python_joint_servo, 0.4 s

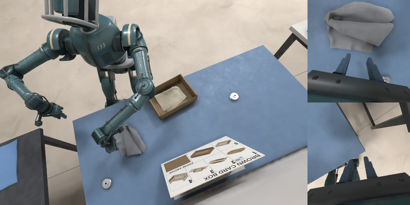R joints 88 54 -84 110 -90 94 51, 431 -231 932, 0 0 -100, 9 -100 0, 28. L joints 89 18 -96 64 91 -83 -19, 575 106 874, 1 0 -100, 90 43 1, 45. Torso joints 347. Base. Camera 724 438 1776, -41 -12 -90, -5 99 -11
right.servo_j([1.531, 0.946, -1.463, 1.928, -1.568, 1.646, 0.891])
right.gripper.move(0.028)
left.servo_j([1.549, 0.317, -1.673, 1.117, 1.595, -1.454, -0.327])
left.gripper.move(0.045)
torso.move(0.347)
base.move(0.000, 0.000, 0.000)

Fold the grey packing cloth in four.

left.servo_j([1.538, 0.295, -1.665, 1.056, 1.602, -1.456, -0.367])
